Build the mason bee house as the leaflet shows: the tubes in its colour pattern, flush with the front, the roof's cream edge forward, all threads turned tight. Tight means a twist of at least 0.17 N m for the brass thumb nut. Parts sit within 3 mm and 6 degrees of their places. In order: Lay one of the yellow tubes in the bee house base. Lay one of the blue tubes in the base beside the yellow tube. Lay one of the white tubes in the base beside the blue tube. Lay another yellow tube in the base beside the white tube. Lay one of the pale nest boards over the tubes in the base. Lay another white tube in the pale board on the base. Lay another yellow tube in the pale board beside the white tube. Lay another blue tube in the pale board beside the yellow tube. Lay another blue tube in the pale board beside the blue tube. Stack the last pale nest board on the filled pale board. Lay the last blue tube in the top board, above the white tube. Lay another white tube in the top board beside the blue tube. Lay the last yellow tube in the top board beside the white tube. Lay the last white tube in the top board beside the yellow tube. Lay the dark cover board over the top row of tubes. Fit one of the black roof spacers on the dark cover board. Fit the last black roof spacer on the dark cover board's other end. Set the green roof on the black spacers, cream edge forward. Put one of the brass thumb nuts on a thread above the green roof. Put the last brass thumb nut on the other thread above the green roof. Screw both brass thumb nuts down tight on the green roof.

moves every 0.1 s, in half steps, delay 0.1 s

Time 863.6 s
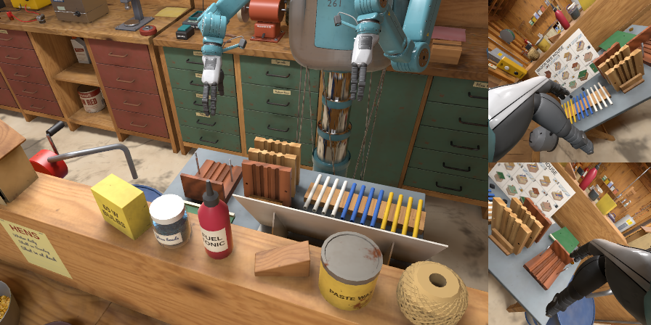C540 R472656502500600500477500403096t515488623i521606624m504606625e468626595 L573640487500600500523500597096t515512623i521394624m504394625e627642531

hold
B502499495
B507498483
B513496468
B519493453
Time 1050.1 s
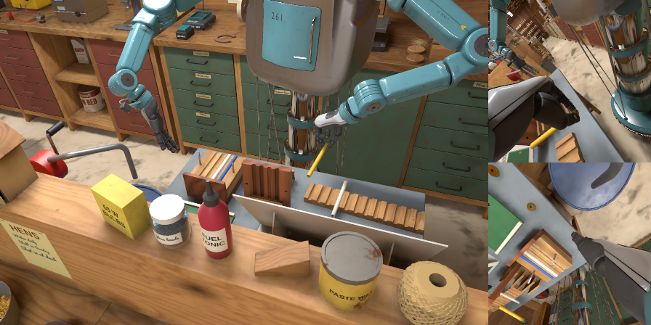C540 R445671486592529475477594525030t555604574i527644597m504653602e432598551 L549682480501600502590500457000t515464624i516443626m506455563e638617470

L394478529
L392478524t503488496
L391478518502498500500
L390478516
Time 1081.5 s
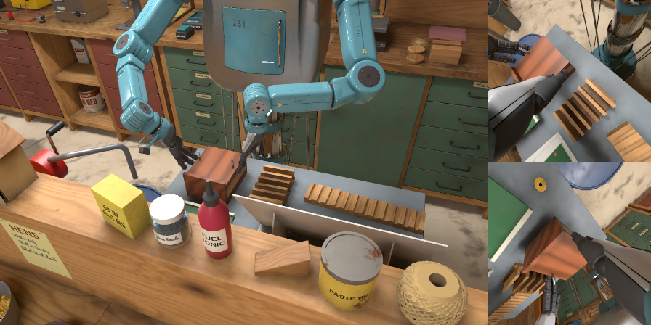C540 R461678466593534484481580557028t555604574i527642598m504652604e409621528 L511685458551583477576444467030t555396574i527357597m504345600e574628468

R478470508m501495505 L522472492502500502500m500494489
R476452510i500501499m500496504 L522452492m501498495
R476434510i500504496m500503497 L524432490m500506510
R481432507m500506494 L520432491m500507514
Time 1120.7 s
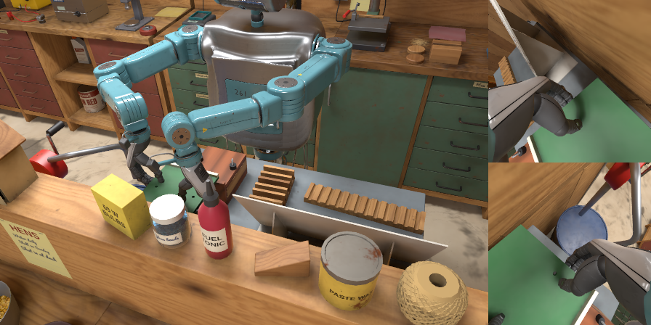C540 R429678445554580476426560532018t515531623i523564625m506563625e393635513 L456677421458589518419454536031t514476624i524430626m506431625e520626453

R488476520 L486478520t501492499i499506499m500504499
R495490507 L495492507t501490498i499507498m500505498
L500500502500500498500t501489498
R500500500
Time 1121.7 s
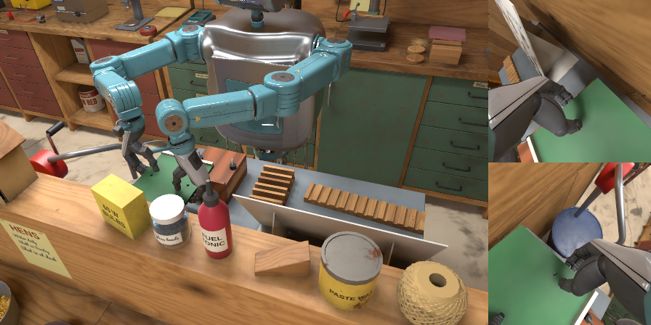C540 R427675448554581477426559532018t515531623i523565625m506563625e391633515 L454675423458589519419454536030t514476624i524430626m507432625e519624455

R500498500500500502500 Lt501492499m500504499
Lt501493499i500505499m500503499
Lt501495499i500504499m500502499 B499501500
Rt500507499m500495498 Lt501496499 B492508500
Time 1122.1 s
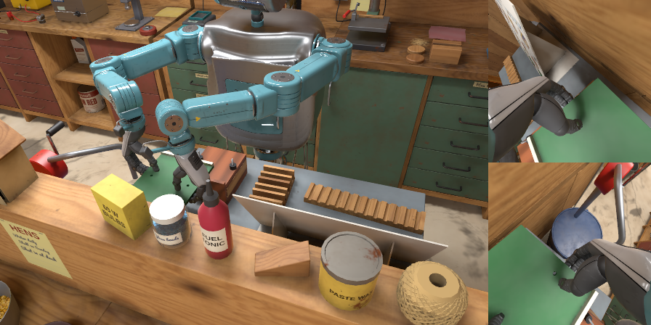C540 R427675448554581476426559532018t515531623i523565625m506563625e391633515 L454675423458589519419454536030t515476624i524430626m507432625e519625455

Lt501497499i499503499m500501499 B481518500
L506498503496500497500 B471527499
Lt501495499i499504499m500503499 B467531499
Lt501491499i499506499m499505499 B469528499
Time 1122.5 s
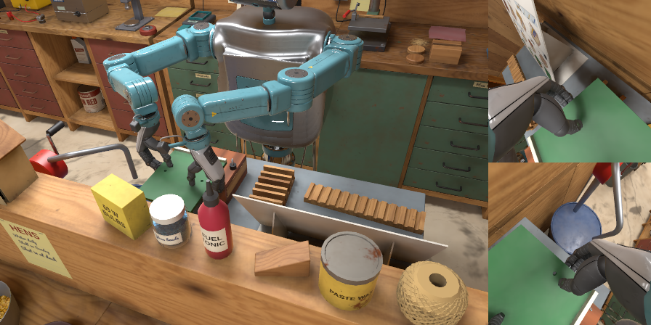C540 R441674454554581476426559532018t515531624i523565625m506563625e405633522 L468675430459589518418455536032t515476624i524429626m507431625e532624461

L498502500t501489498i499508498m499506498 B478520500
B490509500
hold
Lt502490498i500507499m500505498
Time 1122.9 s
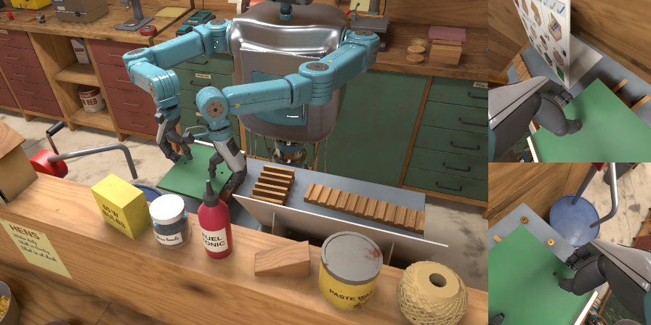C540 R449675458554581476426559532018t515531624i523565625m506563625e412633526 L476675434458589518419455536031t514476624i524430625m506431625e540624465

hold
Lt502491498
Li499506499
Lt501492499m500504499
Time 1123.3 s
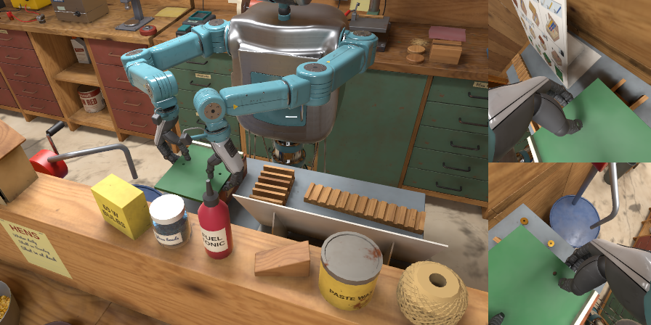C540 R448675458554581476426559532018t515531624i523565625m506563625e412633526 L475675433458589518418455536031t515476624i524430626m506431625e540625465

hold
hold
R500498498 L500500498t501493499
L500500498i500505499
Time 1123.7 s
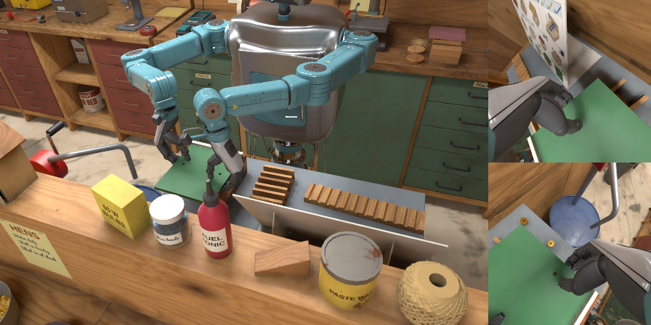C540 R448675458554581476426559532018t515532624i523565625m506563625e412633526 L475675433459589518418455536031t514476624i524430626m507431626e540625465

Lt501494499m500503499
Rt499506498 Lt501495499i500504499
hold
Lt501496499
L500500500i499504499
Lt501494499i499505499
Lt501492499m499504498
Lt501491499i499506499
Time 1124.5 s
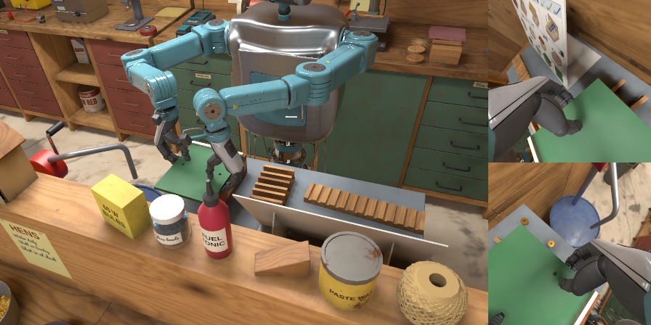C540 R448675458554581476426559532018t515531624i523565625m506563625e412633525 L475675433459589518418455536031t514477624i524430626m507431626e539624465

Lm500505498
hold
Lm500504499
Lt501493499i500505499
Lt501494499m500503499
Lt501495499i500504499
Lm500502499
Lt501496499
hold
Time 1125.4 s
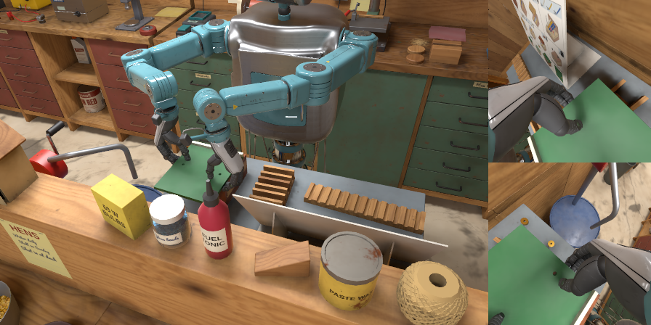C540 R448675458554581476426559532017t515531624i523565625m506563625e412633525 L475675433459589518418455536032t514477624i524430626m507431626e539624465

Lt501494499
R503500507 L503500509t501492499i499505499m500504498
R507500521 L507500521t501491499i499506499
R510500538 L510500538
R513500553 L513500553
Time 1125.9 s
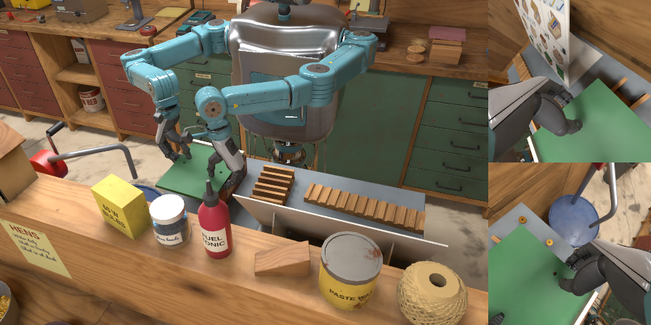C540 R449675462554581476426559532018t515531623i523565625m506563625e410634528 L476675437459589518418455536031t514476624i524430626m507431626e543625462

R516500562500498500500 L516500562t501492499e531486483
R518500564 L517502566501498496500t501493499i499505499e528480489
R518500564 L519502566t501494499m499503499
R516502564502500498500 L517502566t501495499
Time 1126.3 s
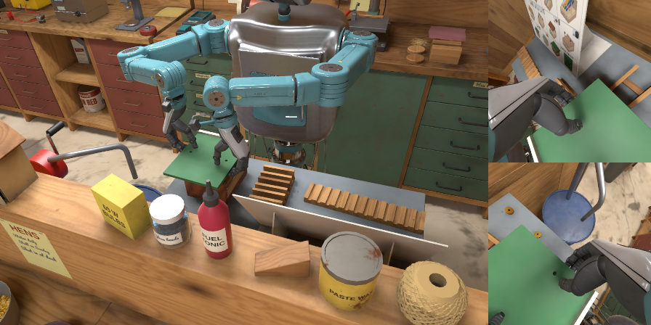C540 R453675475554581476426559532017t515531623i523565625m506563625e406635536 L480675451459589517418455535031t514476624i524429626m507431626e550622459

R515508555 L515508555t501496499i500504499
R511516540 L509516540
R506524523 L506524523
R502528511 L502528511t501494499i500505499
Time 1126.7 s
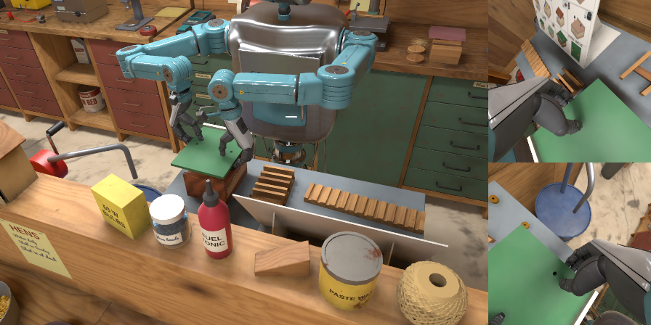C540 R455678484555580476427560532017t514531623i523564625m506563625e403637542 L482678460459589518418455535031t514477624i524430626m506431626e552624457

R502520502 L499522504t501492499i499506499m500504499
R500510500 Lt502491499
L500502500
Lt501492499m500504498
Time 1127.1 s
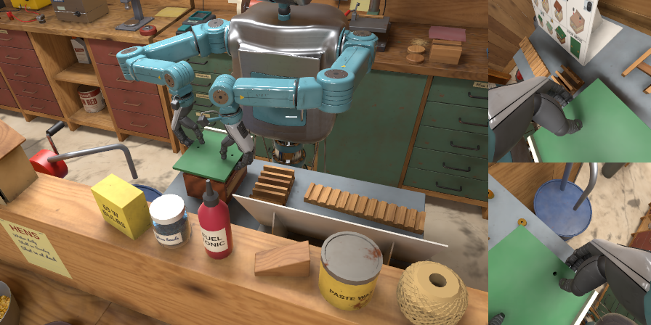C540 R455681485555580477427560532017t514531623i523564625m506563625e403638542 L482681460459589518418455535031t514476624i524429626m506431626e552626457

Lt501494499i500505499
L500500500499500496500t501495499m500503499
Lt501497499i500504499m500502499
R500502500 L500504502
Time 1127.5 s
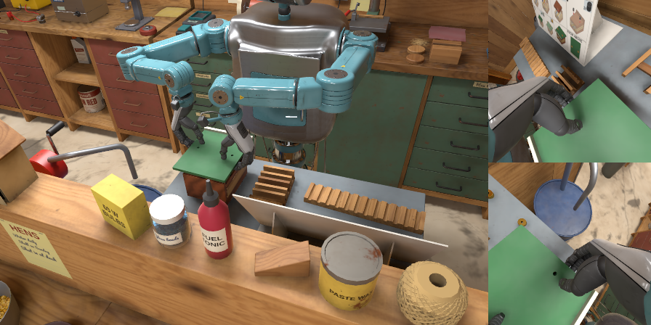C540 R455681485555580477427560532017t514531623i523564625m506563625e403638542 L482681460460590518417456535031t514476624i524430626m506431626e551626457

R500508500502498502500 L500510502
R500512500 L500514500500500500500t501493499i499505499m500504499
R500510500 L500512500t501490498i499507498m500505498
R500506500 Lt502489498m500506498
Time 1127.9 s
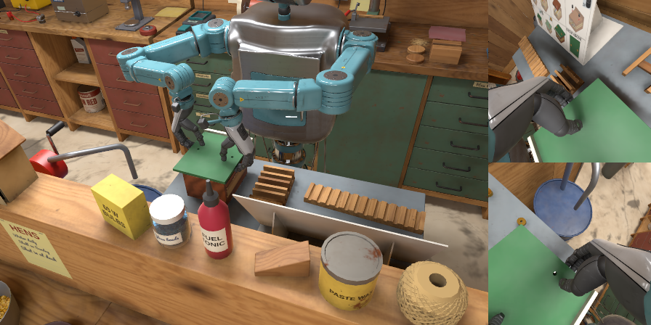C540 R455683485555580477426559532017t514531623i523564625m506563625e403639542 L482683460459589518418455535031t514477624i524430626m507431626e552627457

L500504500
hold
hold
R502510500m500494497 L500510500
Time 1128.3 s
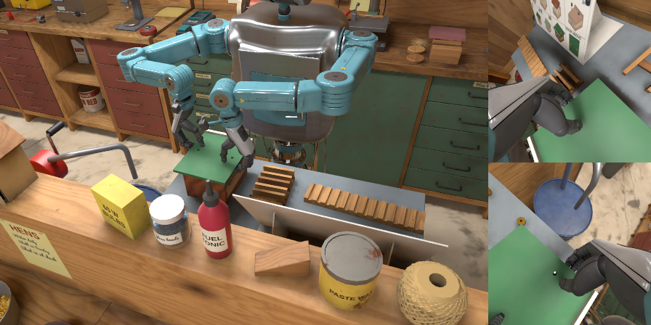C540 R455684485555580477426560532017t514531623i523564625m506563625e403639542 L482684460459589518418455535031t514477624i524430625m507432625e552628457

R502520500 L500520500
R500522500 L500524500
R500518500 L502518500
R500510500500500502500 L502510500
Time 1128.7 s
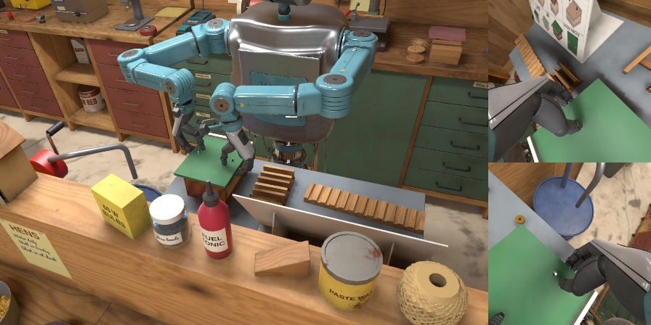C540 R455688485555580478426560532017t515531623i523564625m506563625e403641543 L482688461459589518418455535030t515476624i524430625m507432625e552630457

hold
Lt501490498i499506499m499504498
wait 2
L500500500499500496500
hold
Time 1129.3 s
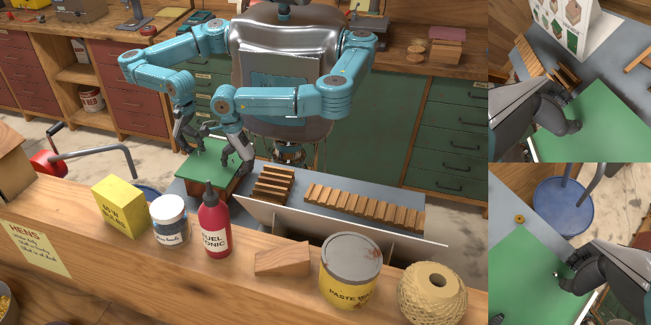C540 R455688485555580477426560532017t515531623i523564625m506563625e403641543 L482688460459590518418455535030t514476624i524430625m506432625e552630457

hold
R502500500500498500500t500504499i500496499m500496498 L500500500500500500500
Rt500501500i500498500m500499500 L500500500500498500500t501495499i500502499m500501499
Rt500499500i500501500m500501500 Lt501503500i500496500m500495500
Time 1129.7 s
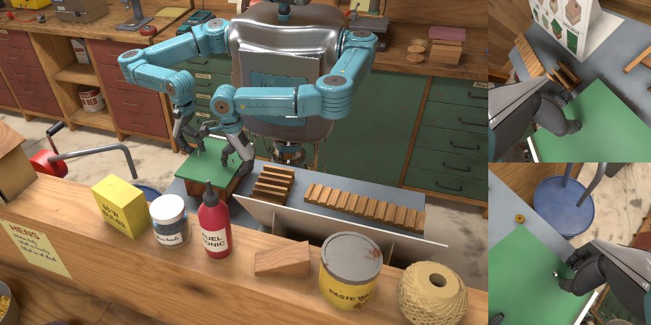C540 R455688485556580477427560531018t515531623i524565625m506563625e403642543 L482688460459589518418455534030t514476624i524430625m506432625e552630457

R500500500500500502500t500498500i500501500m500501500 L502500500t501508500i500492500m500490500e498492502
R489500504t500498500i500502500m500502500 L513500496t501509501i500492500m500490500e507490497
R480496509t500497500i500502500m500502500 L520496491t501508501
R482486509t500494500i500506500m500507500 L518486491t500503500i500498500m500498500
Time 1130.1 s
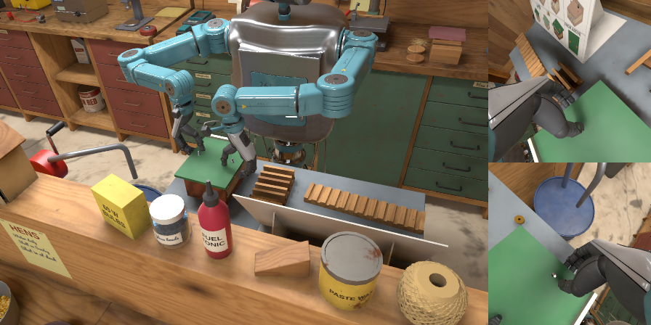C540 R453688486555580477426560531022t515529624i524567625m506565625e402641545 L484688459459590518417455534048t515484624i524422625m506421625e554629456

R491478505t500493501i500504500 L509478495t500501500
R496484501i500503500 L504484499
Ri500501500m500502500
Ri500501500m500501500 L500498500
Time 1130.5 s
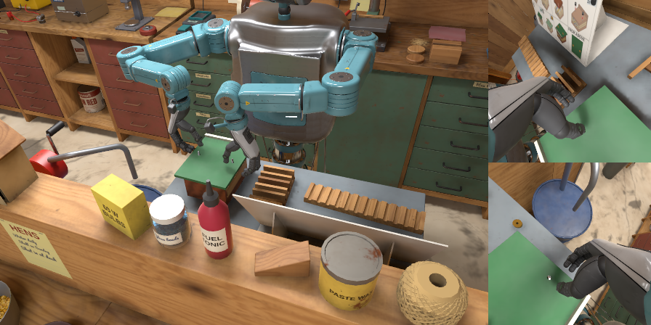C540 R452685486555580477426560531034t515522624i524571625m507572625e402640546 L486685459459590518417456534049t515485624i524422625m506421625e555627456

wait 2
Rt501499500
R502502500 L498502500
R504506499500502502500 L494506501500502502500
R504510499 L493510503
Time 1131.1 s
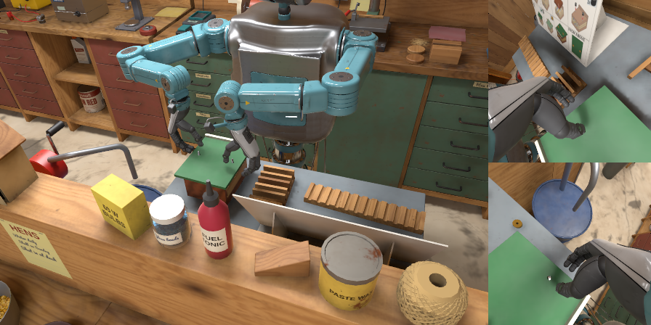C540 R452685486555580477426560531036t515521624i524572625m507572625e402640546 L485685459459590518417455534049t515485624i524422625m506421625e555628456

R504512499500502502500 L493512503500504502500
R504512501500502500500 L493514503
R504512499 L495512503
R504508499 L495510503
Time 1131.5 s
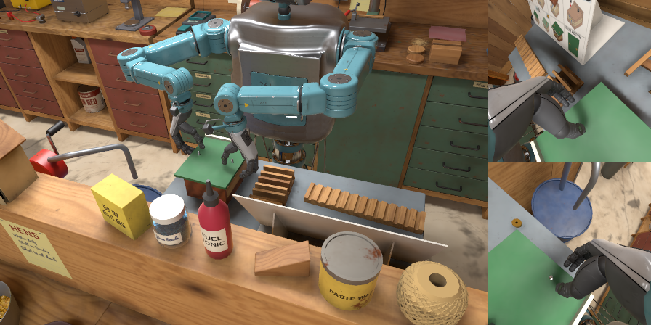C540 R453688486554581476426559532036t515521624i524572625m507572625e402641545 L484687460459589519419455536049t515485624i524422625m506421625e554629456

R507504497 L491506503
R509502495 L491502505
R509500495 L491500505
R507500497t500505500i500495500m500495500 L494500501498500500500t500495500i500506500m500505500
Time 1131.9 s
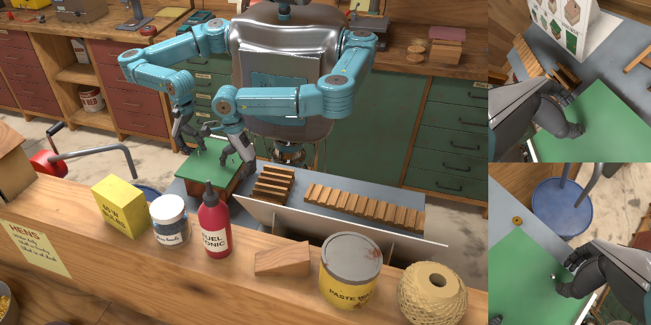C540 R454688485554581476426559532036t515521624i524572625m507572625e403642544 L482688460459589519419455536049t515485624i524422625m506421625e552630457

R504500499502502500500e501490492 Li500510500m500510500
Rt500505500e498494498 Lt500495500i500505500m500505500
Rt500505500i500495500m500495500 L500500500500502500500t500495500i500505500m500505500
Rt500499500i500495500m500495500 Li500501500m500503500
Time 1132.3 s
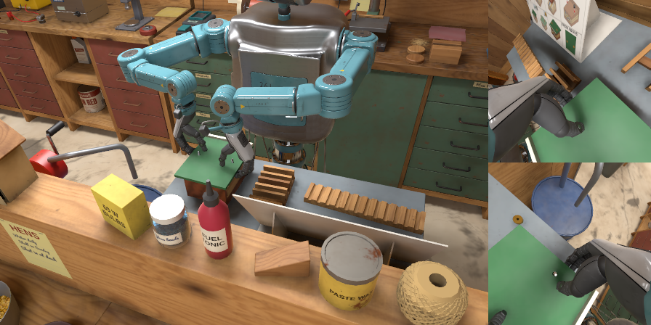C540 R455688485554581476426559534027t516525625i524567625m507567625e403641543 L482688460459589518419455537038t515481625i524429625m506428625e552630457

Rt500501500i501500500m499500500 Lt500495500i500501500
Rt500505498i500500499m500500499 Lt500498500m501500500
Rt500509498i499499499m500500499 Lt500495499i500503499m500501499
Rt500507498 Lt501490498i499506499m500503499
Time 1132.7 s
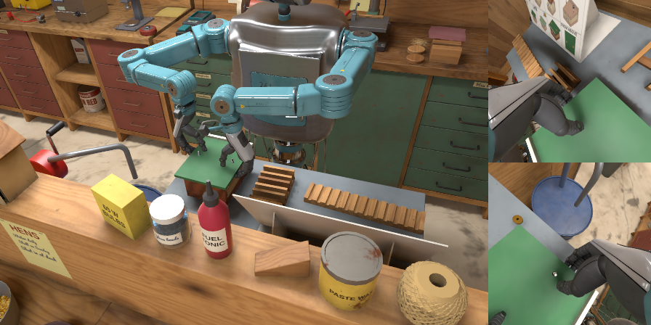C540 R455688485554581476426559534023t516527624i524565625m506565625e403641543 L482688460459589518419455537035t515480625i524429626m507430625e552630457

R498498500i500497500m500498500 L500500500t501487497i499507498m500505498
R498496502 L500498502i499506499
R498498502t500504499i500496499m500497499 Lt501488498i499507499m500505499
R498502500t500505499i499495498m500496498 L498502500
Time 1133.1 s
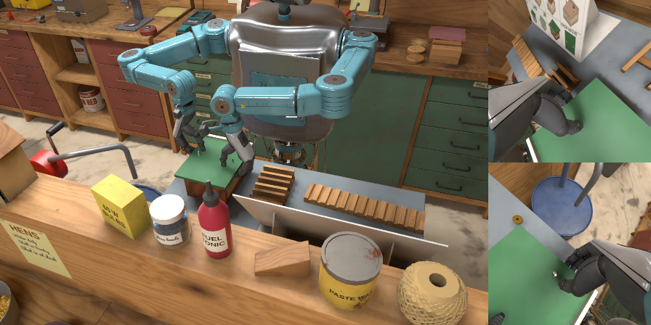C540 R455688485554581477426559534019t515531623i524566625m506565625e403641543 L482688461458589519419454537031t515477624i524430625m507432624e552630457

Rt500506499i499494498m500495498 L498504500
R500502500t501507499
L500504502t501491498
Lt501492499i500506499m500503499
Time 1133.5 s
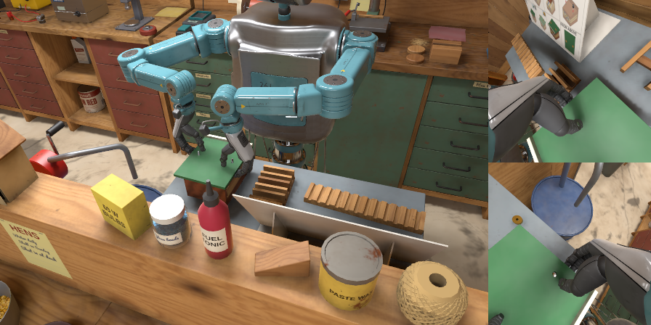C540 R455688485554581476427559533018t515531623i524565625m507564625e403641543 L482688461458589519419454537030t515477624i524430626m507432625e552630457

Lt501493499i500505499
L500502502498500498500
Lt500494499m500502499
Li499504499
Lt500495499
hold
Lt500494499
R500502500500500502500t501504499i500497499m500498499 Lt500495499i500503499m499501499
Rt500501500i500499500m500499500 Lt500501500i500499500m500496500
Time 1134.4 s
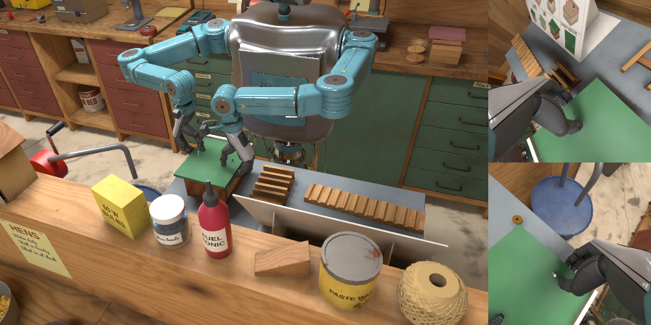C540 R455688485554580476427559533018t515531623i524565625m507564625e403641544 L482688461458589518419454537031t515477624i524430625m507432625e552630457

R500502500500498502500t500499500i500501500m500501500 L498504500500498498500t500506500i500493500m500491500
Rt500498500i500502500m500502500 Lt500508500i500492500m500490500
R496502501t500497500i500503500m500503500 L504502499t500508501i500493500
R485500506t500497500i500503500m500503500 L517498495t500506501
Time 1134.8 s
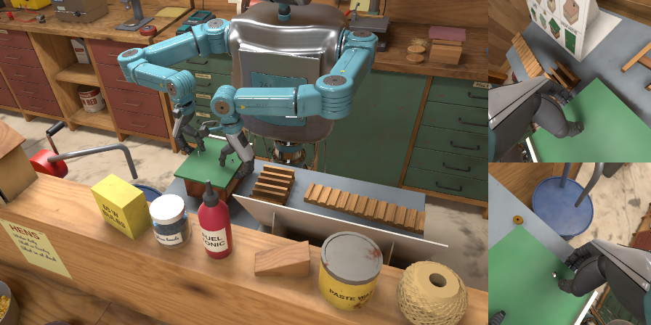C540 R454689485554581476426559533023t515529624i524567625m507566625e403641544 L482689461458589518419454536046t515483624i524423625m506422625e552630457

R480492509t500493500i500505500m500506500 L520490491t500504500i500499500
R487480506t500493500 L514480492t500501500
R493478503 L507478497t500499500
Rt500498501 Lt500498500
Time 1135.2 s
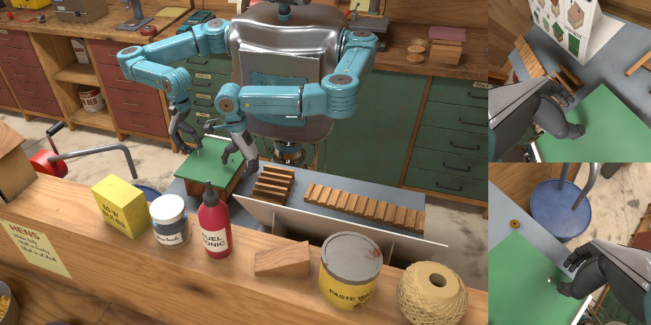C540 R451685487554581476426559533035t515522624i524571625m507571625e402639547 L485685459458589518419454536050t515486624i524422625m506421625e555628456

Rm500501501
Ri500501501
hold
R500490500t500499500i500502500m500501500
R500472500 L500498500
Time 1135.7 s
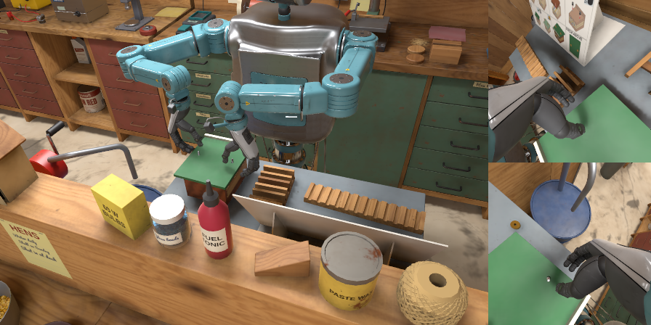C540 R451685487554581476426559533036t515521625i524573626m507572626e402639546 L485685459458589518419454536049t515485624i524422625m506421625e555628456

R494466499498496502500 L500496500
R483470495495486503500 L500494500
R471484493495476507500 L500492500
R463502492494468509500 L500492500
